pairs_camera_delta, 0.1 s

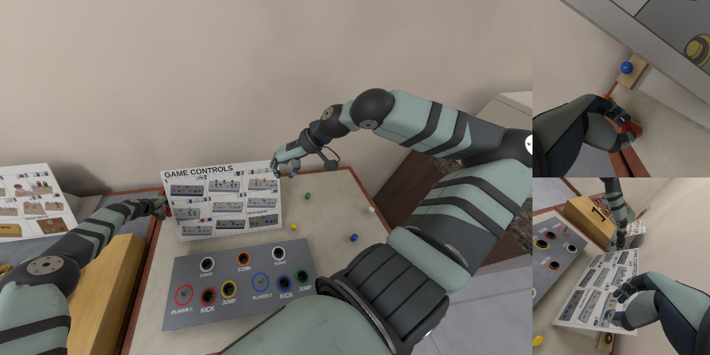R 54 -9 518, 0 65 76, -99 -13 11, 22, tips 13 22 104, 20 57 105, 5 57 105, -8 34 56. L -432 147 774, 0 65 76, 0 76 -65, 16, tips 13 -25 104, 20 -53 105, 4 -54 105, -8 -34 52. Base. Head -30 49. Camera 1518, 0 -65 -76

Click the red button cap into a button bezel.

R: position x=+0 y=+0 z=+0 grip=+1 thumb thumb_x=+0 thumb_y=+0 thumb_z=+0 index index_x=+0 index_y=+1 index_z=+0 ring ring_x=+0 ring_y=-1 ring_z=+0 | L: position x=+0 y=-6 z=-21 rotation rx=+0.4 ry=+1.9 rz=+2.3 grip=-14 thumb thumb_x=+1 thumb_y=-16 thumb_z=-5 index index_x=-2 index_y=+10 index_z=-3 middle middle_x=+0 middle_y=+9 middle_z=-3 ring ring_x=+0 ring_y=+0 ring_z=-2 | base forward=+0 left=+0 turn_left=+0.0
